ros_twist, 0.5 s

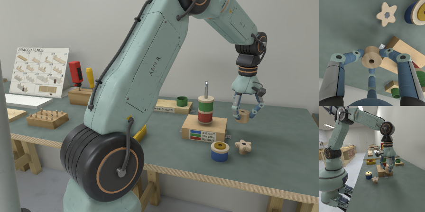R 468 -248 101, 0 0 -100, 0 100 0, 42, tips 0 -29 146, 24 14 146, -26 15 146. Base. Camera -312 -226 458, 86 33 -40, 34 -94 -5

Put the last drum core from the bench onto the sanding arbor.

twist: {linear: {x: -0.011, y: 0.129, z: 0.202}, angular: {x: 0.00, y: 0.00, z: 0.00}}
gripper: {position: 0.027}
thumb: {thumb_x: 0.000, thumb_y: 0.000, thumb_z: 0.000}
index: {index_x: 0.000, index_y: 0.000, index_z: 0.000}
middle: {middle_x: 0.000, middle_y: 0.000, middle_z: 0.000}
cmd_vel: {linear: {x: 0.000, y: 0.000}, angular: {z: 0.000}}
